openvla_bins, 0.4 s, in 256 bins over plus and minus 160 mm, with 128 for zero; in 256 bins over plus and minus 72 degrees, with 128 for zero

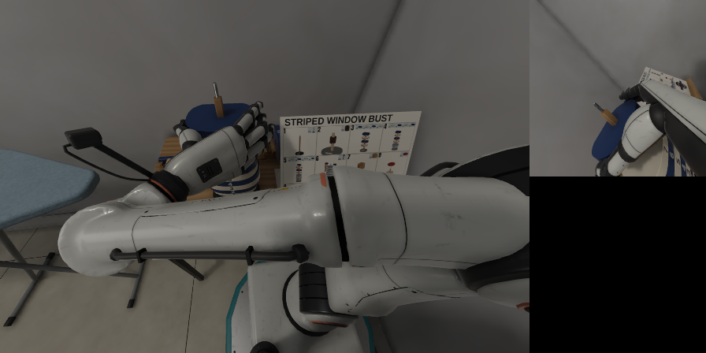R -103 -137 411, -13 -67 73, 98 -18 0, 136, tips 21 -20 171, 31 159 173, 6 154 177, -21 181 159, -49 162 135. Base. Camera 538, 0 -65 -76

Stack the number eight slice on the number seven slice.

128 161 168 128 128 128 254 128 128 128 128 128 128 128 128 128 128 128 128 128 128 128 128 128 128
